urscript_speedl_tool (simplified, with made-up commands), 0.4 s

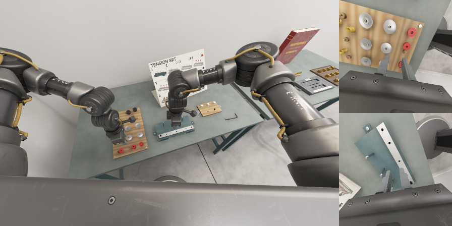R 29 560 325, -1 100 1, 3 1 -100, 23. L -241 572 240, 1 100 1, 30 0 -95, 33. Base. Camera 646, 0 81 59, 100 0 0

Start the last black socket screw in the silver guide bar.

right: speedl(in_tool([0.204, -0.109, 0.012, -0.01, 0.01, -0.20]), a=5)
right: rq_move(203)
left: speedl(in_tool([0.000, 0.000, 0.000, 0.00, 0.00, 0.00]), a=5)
left: rq_move(178)
set_base([0.000, 0.000, 0.000])
